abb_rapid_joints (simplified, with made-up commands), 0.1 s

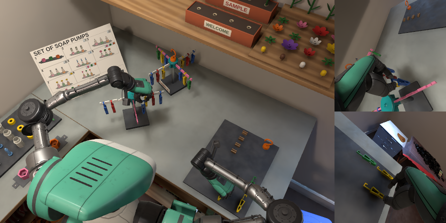R joints 134 67 -132 137 81 -111 166, 340 -316 76, -2 -3 -100, -17 -98 3, 10, tips 15 30 125, 15 65 125, 6 44 74, -10 40 66, -21 39 60. L joints 107 50 -78 103 88 -69 -1, 558 114 216, 10 13 -99, -60 80 4, 1, tips 15 -35 124, 16 -57 126, 7 -45 63, -10 -42 56, -22 -41 51. Torso joints 178. Base. Camera -103 -246 1181, 54 20 -82, 35 -94 0
T_ROB_R: MoveAbsJ [134.4,66.5,-132.5,137.4,81.3,-110.6,165.8], v10, fine, tool0;
T_ROB_R: g_MoveTo 9.7;
T_ROB_R: Set_thumb [14.9,29.5,124.6];
T_ROB_R: Set_index [15.0,64.7,125.3];
T_ROB_R: Set_middle [6.2,43.8,74.2];
T_ROB_R: Set_ring [-9.6,40.4,65.9];
T_ROB_R: Set_little [-21.1,39.2,59.7];
T_ROB_L: MoveAbsJ [106.7,49.5,-78.4,103.0,88.1,-69.4,-1.2], v10, fine, tool0;
T_ROB_L: g_MoveTo 0.7;
T_ROB_L: Set_thumb [15.1,-35.1,124.1];
T_ROB_L: Set_index [15.9,-56.6,125.7];
T_ROB_L: Set_middle [6.8,-44.9,63.1];
T_ROB_L: Set_ring [-9.9,-42.5,56.2];
T_ROB_L: Set_little [-21.6,-41.3,51.1];
Set_torso [178.4];
Set_base [0.0,0.0,0.0];

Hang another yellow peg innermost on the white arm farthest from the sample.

T_ROB_R: MoveAbsJ [131.3,67.4,-133.8,136.8,78.7,-107.8,169.7], v150, fine, tool0;
T_ROB_R: g_MoveTo 9.2;
T_ROB_R: Set_thumb [14.8,29.6,124.7];
T_ROB_R: Set_index [14.9,64.4,125.2];
T_ROB_R: Set_middle [5.9,43.5,73.7];
T_ROB_R: Set_ring [-9.7,40.4,65.6];
T_ROB_R: Set_little [-20.9,39.2,59.8];
T_ROB_L: MoveAbsJ [104.8,53.0,-78.2,105.9,88.5,-67.7,-5.4], v150, fine, tool0;
T_ROB_L: g_MoveTo 0.0;
T_ROB_L: Set_thumb [16.2,-45.8,120.9];
T_ROB_L: Set_index [17.9,-44.6,121.5];
T_ROB_L: Set_middle [6.7,-44.9,62.9];
T_ROB_L: Set_ring [-10.0,-42.7,55.9];
T_ROB_L: Set_little [-21.2,-41.3,51.1];
Set_base [0.0,-0.1,0.0];
